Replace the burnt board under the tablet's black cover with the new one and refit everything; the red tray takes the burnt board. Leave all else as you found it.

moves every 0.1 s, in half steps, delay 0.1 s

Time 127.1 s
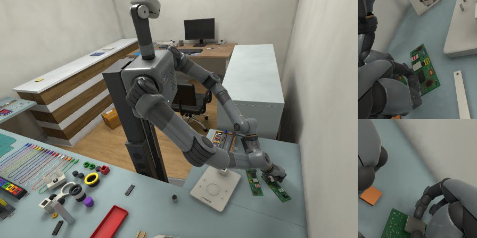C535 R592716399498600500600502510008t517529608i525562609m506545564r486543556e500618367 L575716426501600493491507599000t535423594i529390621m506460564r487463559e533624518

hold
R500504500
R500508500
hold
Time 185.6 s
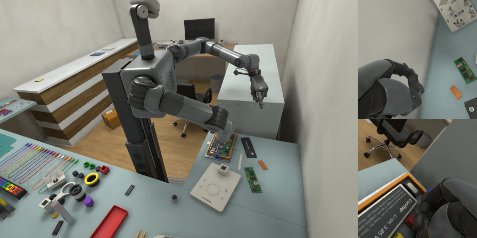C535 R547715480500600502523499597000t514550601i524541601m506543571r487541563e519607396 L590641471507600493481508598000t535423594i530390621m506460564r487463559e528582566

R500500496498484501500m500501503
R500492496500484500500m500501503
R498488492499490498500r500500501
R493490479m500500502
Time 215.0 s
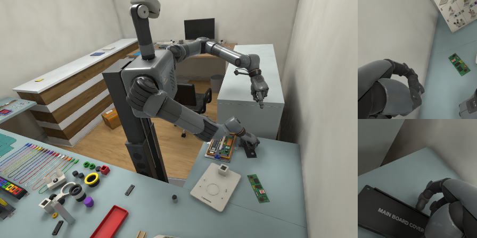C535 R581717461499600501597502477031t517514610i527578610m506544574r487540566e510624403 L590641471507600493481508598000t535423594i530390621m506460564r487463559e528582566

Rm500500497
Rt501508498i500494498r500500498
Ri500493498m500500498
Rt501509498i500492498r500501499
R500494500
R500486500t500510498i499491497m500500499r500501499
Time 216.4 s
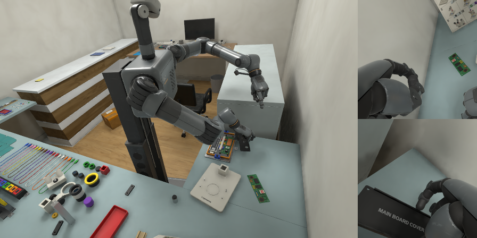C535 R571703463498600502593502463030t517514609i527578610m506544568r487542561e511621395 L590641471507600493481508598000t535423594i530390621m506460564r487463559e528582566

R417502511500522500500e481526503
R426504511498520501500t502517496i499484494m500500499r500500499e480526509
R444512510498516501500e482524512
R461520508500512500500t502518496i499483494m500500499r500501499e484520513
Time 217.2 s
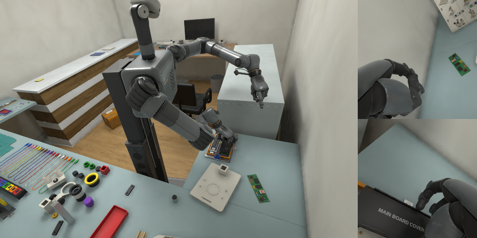C535 R548707466498600502582503442030t517515609i527578610m506544566r487542559e504630397 L590641471507600493481508598000t535423594i530390621m506460564r487463559e528582566

hold
Rt503522494i499479492m500501499r500500499
R500500500
R500504500501500497500t503523493i498478491m500500499
R498510501502502495500
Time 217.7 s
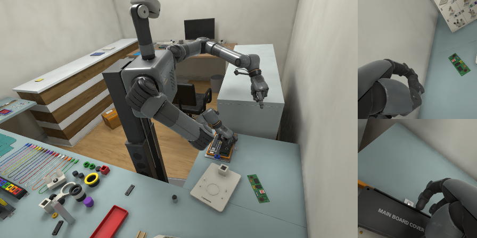C535 R548707466498600502582503442030t517515610i527578610m506545565r486543557e504630397 L590641471507600493481508598000t535423594i530390621m506460564r487463559e528582566

R498510501
R500508500
R500506500
R500506500
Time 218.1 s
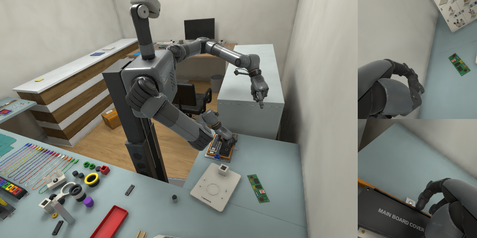C535 R548709466500600503581501442030t517515610i527578610m506545564r486543557e503631398 L590641471507600493481508598000t535423594i530390621m506460564r487463559e528582566

hold
hold
R499504498
R499508498
R499512498
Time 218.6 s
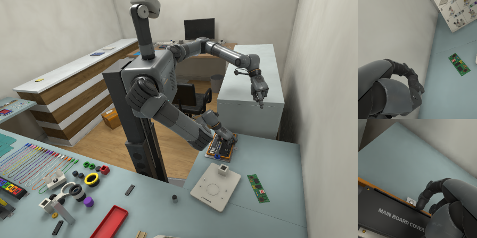C535 R548710467500600503581501442030t516515610i527579610m506545564r486543557e503631398 L590641471507600493481508598000t535423594i530390621m506460564r487463559e528582566

R499516498
R499520498
R499522498
R499526498
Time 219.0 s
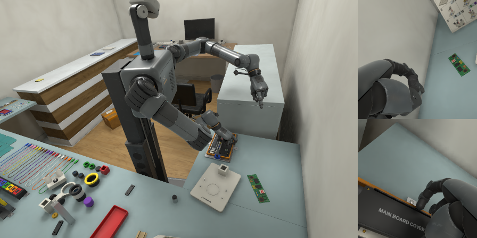C535 R548710467501600503581501442030t516515609i527579610m506545564r486543557e503631398 L590641471507600493481508598000t535423594i530390621m506460564r487463559e528582566

R501528497
hold
hold
hold
R501522497
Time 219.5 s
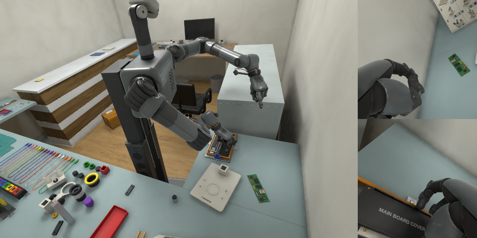C535 R548711467502600503581500442030t516515608i527579609m506545564r486543557e502631399 L589641471507600493481508598000t535423594i530390621m506460564r487463559e528582566

R501516497
R501510497
R502504499
R502500499
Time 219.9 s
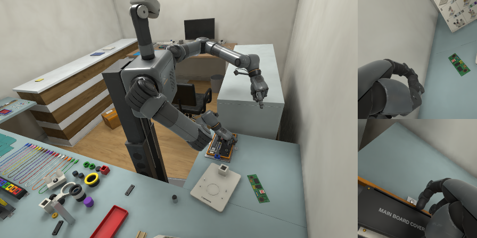C535 R548710467501600503581501442030t516515609i527579610m506545564r486543557e502631398 L590641471507600493481508598000t535423594i530390621m506460564r487463559e528582566

R502496499
hold
R500496500
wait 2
R500500500
hold
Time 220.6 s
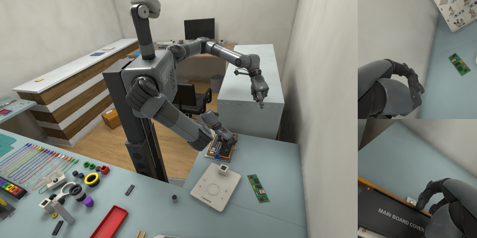C535 R548710467500600503581501442030t516515610i527578610m506545564r486543557e502631398 L590641471507600493481508598000t535423594i530390621m506460564r487463559e528582566

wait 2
Rt501515497i499486496m500500499
Rt500503500i500497500m500500499
Rt500499501i500501501m500500501
Rt500498503i500502503m500500501
Ri500503504
hold
Rt500499502
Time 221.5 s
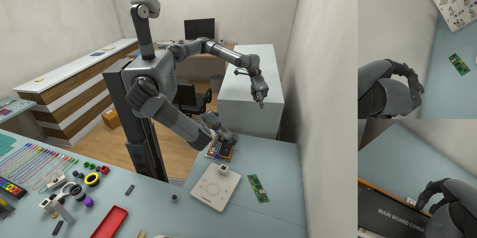C535 R548710467500600503581501442034t516513612i527581614m506545565r486543557e502631398 L590641471507600493481508598000t535423594i530390621m506460564r487463559e528582566

Rt500499502
R499496498500498500500t500499502
R502486495500490500500
R505478484500482500500t500500499
R509476470500472500500t501500499i500501500m500499505r500499504
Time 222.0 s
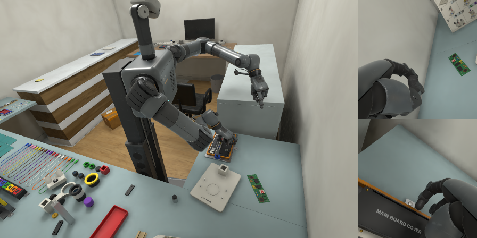C535 R548708466500600503584501446035t516511615i527581615m506545565r486543557e503630396 L590641471507600493481508598000t535423594i530390621m506460564r487463559e528582566

R514480458500466500500t501503494i500496494m500499510r500498509
R514488451500466500500t501508494i499491494e511460432
R515494448500466500500t501510495i499489496r500499506e507458434
R515498448500466500500t500510498i499490499e502460437
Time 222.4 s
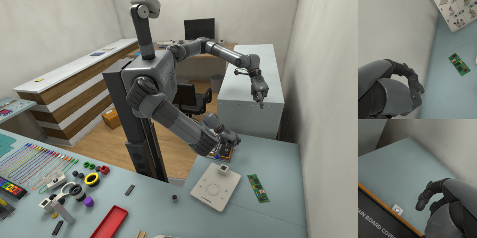C535 R551704456500600502595500468026t517517609i527575609m506543574r487540565e505624383 L590641471507600493481508598000t535423594i530390621m506460564r487463559e528582566

R516500450500466500500t500510499i499489500e498460442
R514500451500466500500t500509499i500494499e495460446
R515500448500466500500t500504499i500499499e493460449
R515500448500466500500t501501498i500494497m500500499r500500498e490460453
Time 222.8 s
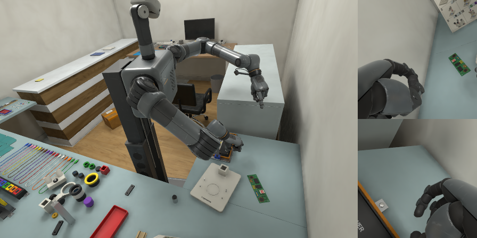C535 R554704445500600502600500494010t517528608i526564609m506544574r487540567e505615371 L590641471507600493481508598000t535423594i530390621m506460564r487463559e528582566

R515500448500466500500t500496500i500498500m500500501r500500499e487464457
R515500448500466500500t500500501r500500501e488464461
R515500448500466500500t500502500i500498500m500501500r500500501e490464465
R516500450500466500500t501512496i499490495m500500497r500500498e487468468
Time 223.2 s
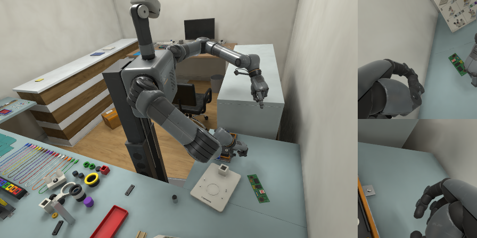C535 R557704434500600502598500520009t517527608i525562608m506544575r487540567e502607361 L590641471507600493481508598000t535423594i530390621m506460564r487463559e528582566

R514500451500464500500t500502500i500501501m500501500r500500499e487472473
R515500448500464500500m500500501r500500501e490472478
R513500449501466502500r500500502
R513500449500466500500r500500501
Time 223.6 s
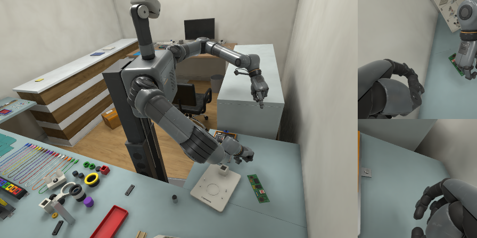C535 R561704423500600501589499546005t518531607i525562609m506544575r487540566e500600355 L590641471507600493481508598000t535423594i530390621m506460564r487463559e528582566

R516500450500466500500
R514500451500466500500
R515500448500466500500
R513500449501466502500
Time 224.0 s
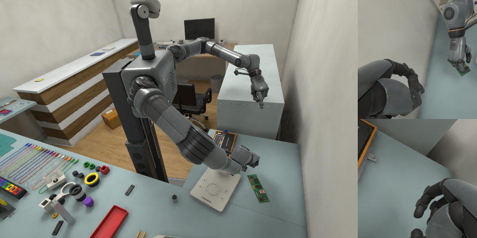C535 R564704412500600501574499567007t517530608i525563609m506544575r487540567e498597352 L590641471507600493481508598000t535423594i530390621m506460564r487463559e528582566

R516500450500466500500
R516500450500466500500
R514504451500466500500
R513510454500466500500
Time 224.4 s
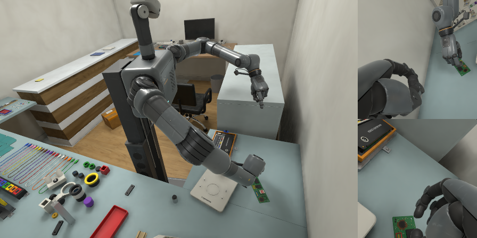C535 R567704401500600501554499584007t517530608i525563609m506544575r487540567e497598352 L590641471507600493481508598000t535423594i530390621m506460564r487463559e528582566

R511520457500466500500
R509532463498466501500
R507536476498470501500
R503532489500480500500
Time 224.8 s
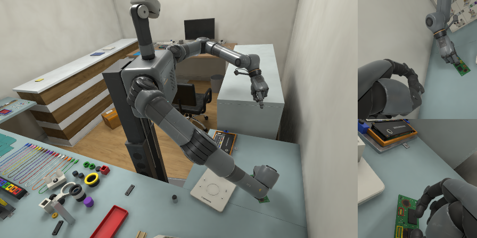C535 R569710392500600501530499595007t517530608i525563609m506544575r487540567e500604357 L590641471507600493481508598000t535423594i530390621m506460564r487463559e528582566

R501524497500490500500
hold
hold
hold
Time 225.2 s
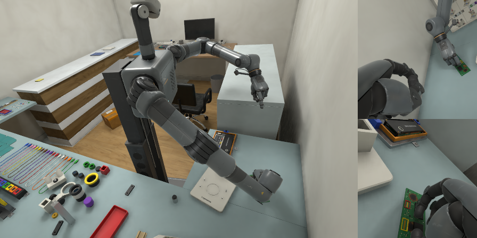C535 R570714391500600501524499597007t517530608i525563609m506544575r487540567e502609362 L590641471507600493481508598000t535423594i530390621m506460564r487463559e528582566

hold
R503494496500496500500
R505490488500492500500
R512494475500490500500
R516498466498488501500
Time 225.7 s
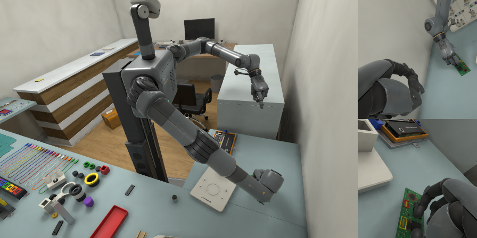C535 R570713390500600501521499598007t517530608i525563609m506544575r487540567e502609363 L590641471507600493481508598000t535423594i530390621m506460564r487463559e528582566

R514504472498488501500
R509508484500492500500
R504506495500496500500
hold
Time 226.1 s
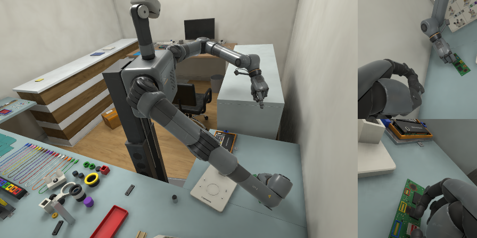C535 R573714384500600501513499599007t517530608i525563609m506544575r487540567e504615370 L590641471507600493481508598000t535423594i530390621m506460564r487463559e528582566

hold
hold
R499506498
R500512500
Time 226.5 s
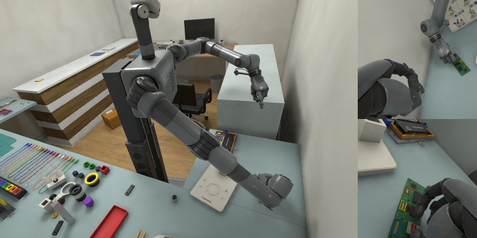C535 R573714384500600501513499599007t517530608i525563609m506544575r487540567e505616371 L590641471507600493481508598000t535423594i530390621m506460564r487463559e528582566

R499514503
R501510502
R498510501
R498508501
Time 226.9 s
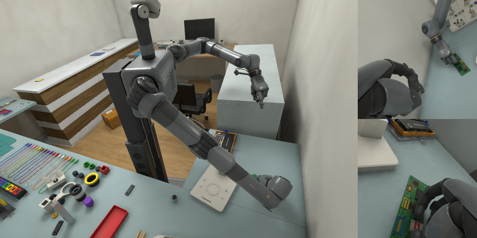C535 R573717384500600501513499599007t517530608i525563609m506544575r487540567e504620376 L590641471507600493481508598000t535423594i530390621m506460564r487463559e528582566

R502504499
hold
hold
Rt500504500i500497500
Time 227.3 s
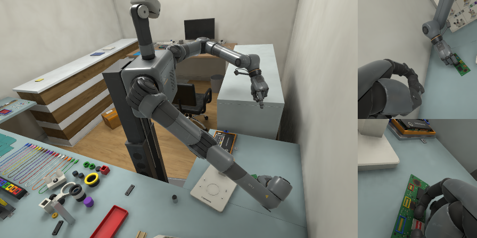C535 R573718384500600501513499599007t517530608i525563609m506544575r487540567e504623380 L590641471507600493481508598000t535423594i530390621m506460564r487463559e528582566

Rt500506500i500495500
Ri500495500
Rt500499499i500499499
Rt501503498i500496497m500500499r500500499
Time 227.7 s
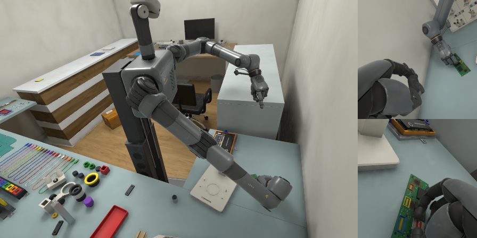C535 R573717384500600501513499599003t517533608i525561610m506544575r487540567e504623380 L590641471507600493481508598000t535423594i530390621m506460564r487463559e528582566

Rm500500497r500500497
R500500500t501505498i500496498
Ri500495498m500500497r500500497
Rt501506498i500494498m500500497r500500497
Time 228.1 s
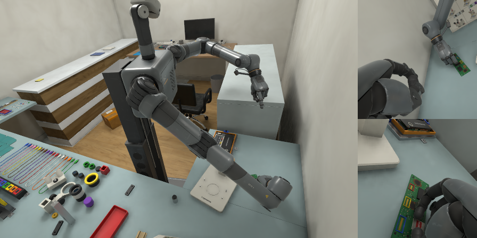C535 R573717384500600501513499599004t517532608i525560609m506544572r487540564e504623380 L590641471507600493481508598000t535423594i530390621m506460564r487463559e528582566

Ri500494497m500500497
Rt501507497i500493497m500500497r500501498
Rt501508496i499492496m500500497r500501498
hold
Rt501510496m500500498r500501498
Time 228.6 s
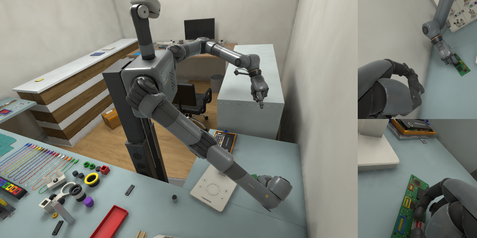C535 R573717384500600501513499599004t517532608i525560609m506544568r487541561e504623380 L590641471507600493481508598000t535423594i530390621m506460564r487463559e528582566

Ri499491495r500501498
Rt501511495i499490495m500500498
hold
Rt502512494i499489494r500500499
hold
R496498497m500501499r500501498e503482476
R499486498e507458450
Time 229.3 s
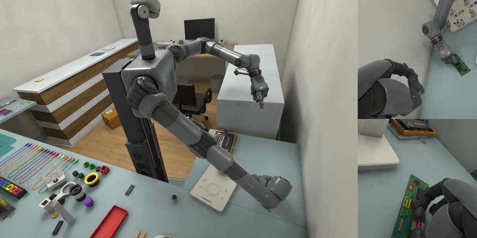C535 R573717384500600501513499599004t517532608i525560609m506544565r487542558e504623380 L590641471507600493481508598000t535423594i530390621m506460564r487463559e528582566

R502464499500502500500
R501444502500506500500
R494432510502512499500
R486428519502516499500
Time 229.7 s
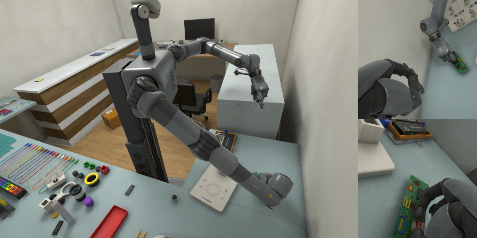C535 R573711384500600500515500599004t517532608i525560609m506545564r486543557e504610366 L590641471507600493481508598000t535423594i530390621m506460564r487463559e528582566

R476432531500518500500
R469440542501520502500
R463452553503520501500
R457462558503518501500
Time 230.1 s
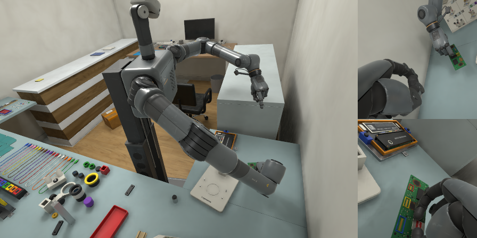C535 R569696390500600499528500596004t517532608i525560609m506545564r486543556e499593352 L590641471507600493481508598000t535423594i530390621m506460564r487463559e528582566

R454472562503518501500
R455478564502520499500
R452484563500520500500
R452488563501518502500
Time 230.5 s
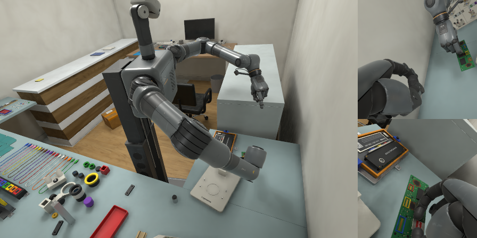C535 R560689403501600500543499590004t517532608i525560609m506545564r486543556e494584346 L590641471507600493481508598000t535423594i530390621m506460564r487463559e528582566

R453494565501518502500
R453498565502518499500
R453498565502518499500
R452498563500518500500
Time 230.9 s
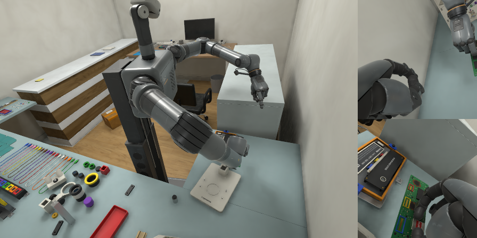C535 R549687417500600500555499583004t517532608i525560609m506545564r486543556e495580347 L590641471507600493481508598000t535423594i530390621m506460564r487463559e528582566

R452500563500518500500e528496521
R453500565500520500500e525508520
R453500565500520500500
R452500563500520500500
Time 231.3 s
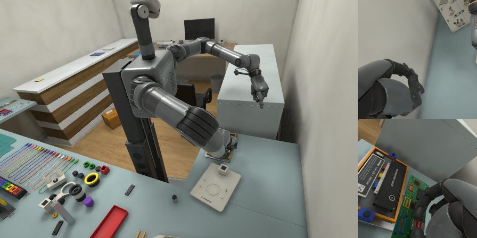C535 R539687431500600501567499574004t517532608i525560609m506545564r486543556e501579351 L590641471507600493481508598000t535423594i530390621m506460564r487463559e528582566

R453500565500518500500
R453502565500518500500e532532537
R458512557500518500500e527542537
R468522545500516500500e519550535
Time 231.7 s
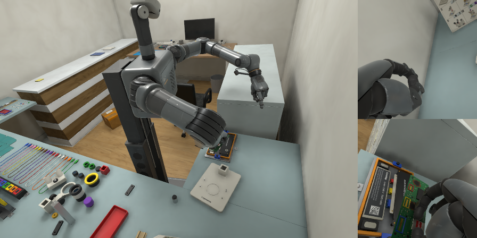C535 R529687445500600500577500564004t517532608i525560609m506545564r486543556e507585357 L590641471507600493481508598000t535423594i530390621m506460564r487463559e528582566

R480524527499510498500e510540522
R491520509499506498500e502528512
R496512502500504500500e501512506
Re498506501
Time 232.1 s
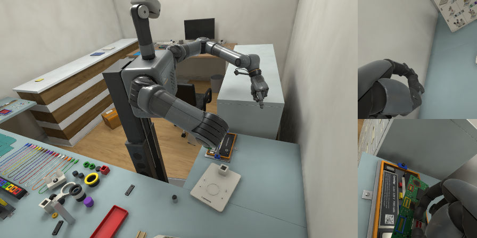C535 R524692451500600500582500557004t517532608i525560609m506545564r486543556e510594363 L590641471507600493481508598000t535423594i530390621m506460564r487463559e528582566

R500500500
hold
hold
hold
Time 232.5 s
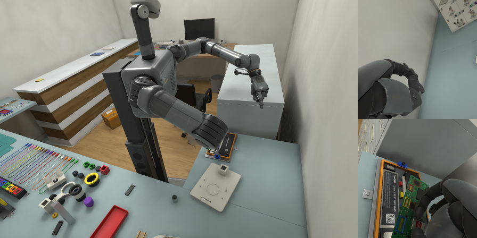C535 R524693451500600500583500556004t517532608i525560609m506545564r486543556e509594363 L590641471507600493481508598000t535423594i530390621m506460564r487463559e528582566

hold
R502498499
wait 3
B500500499
B499500494
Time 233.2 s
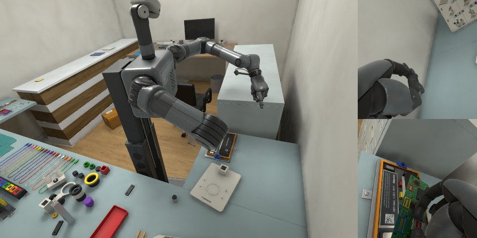C535 R524693451500600500583500556004t517532608i525560609m506545564r486543556e509594363 L590641471507600493481508598000t535423594i530390621m506460564r487463559e528582566

B497500486
B496500476
B495500469
L498498496 B494500463
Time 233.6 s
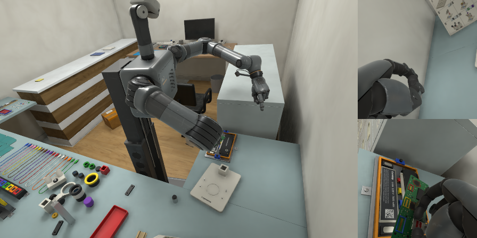C535 R522693448500600500585501552004t517532608i525560609m506545564r486543556e505594361 L589641465506600493486508599000t535423594i530390621m506460564r487463559e531582563

R499500498 B492500457
L499500498 B491500450
B490501445
B489501439
